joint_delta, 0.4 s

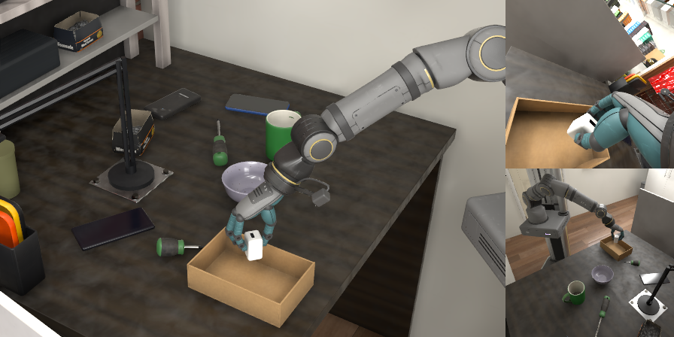R joints -54 55 34 73 -33 24 2, 167 591 103, -1 0 -100, -2 100 0, 23, tips 13 20 104, 17 55 105, 3 56 105. Torso joints 520. Camera -823 847 963, 80 -21 -57, -24 -97 1

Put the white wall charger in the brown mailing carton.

R494515489500495483503485t500512497i500492498m500495498
